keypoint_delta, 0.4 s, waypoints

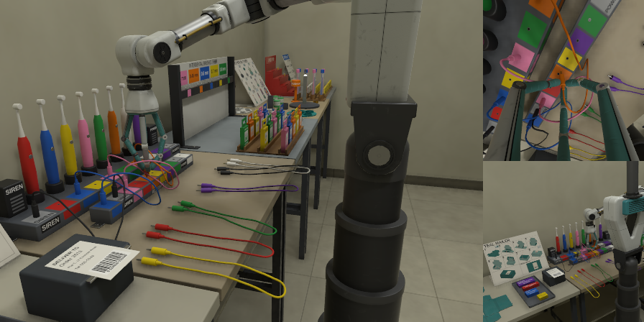R -252 318 933, 0 100 0, 95 0 -30, 9, tips 0 -14 198, 8 6 198, -8 5 198. Base. Camera 391, 0 31 95, 100 1 0

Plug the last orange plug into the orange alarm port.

R489500509508500498491500503t500503499i496496498m503497499 B500500500
